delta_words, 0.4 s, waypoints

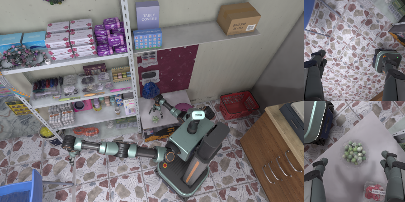R 37 1816 1077, -11 96 -26, -91 1 42, 126, tips 0 -72 146, 12 71 147, -12 71 147. L -487 1311 451, 0 100 0, 70 0 71, 126, tips 0 75 145, 12 -74 147, -12 -74 147. Camera 2286, 0 82 57, 100 0 0

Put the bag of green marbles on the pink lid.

R left 2 down 51 near 9 tipaway 0 close 33t500515500i500480500m500480500 L right 0 tipaway 0
